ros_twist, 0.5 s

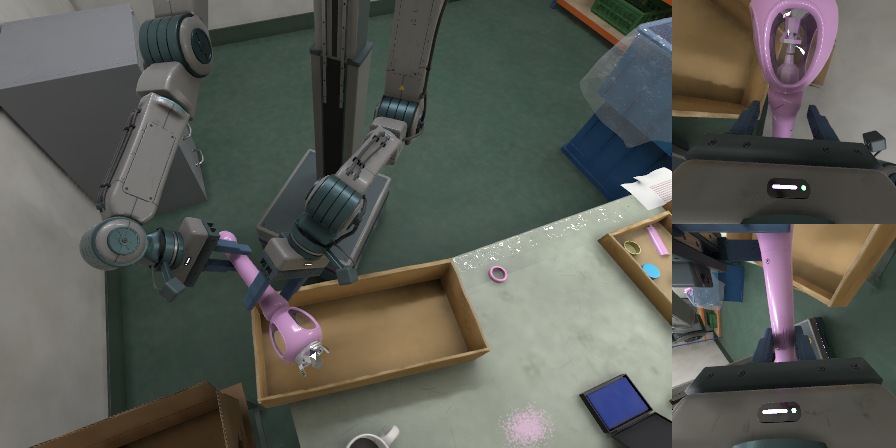R 622 119 934, -50 51 -70, 70 -25 -67, 29. L 671 213 950, 63 -30 -72, 60 -40 69, 68. Camera 812 395 1525, -48 -21 -85, -42 91 2

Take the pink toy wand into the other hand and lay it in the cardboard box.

right_twist: {linear: {x: 0.006, y: 0.005, z: -0.003}, angular: {x: 0.01, y: -0.06, z: 0.06}}
right_gripper: {position: 0.000}
left_twist: {linear: {x: -0.073, y: 0.052, z: 0.075}, angular: {x: 0.04, y: 0.05, z: -0.03}}
left_gripper: {position: 0.068}
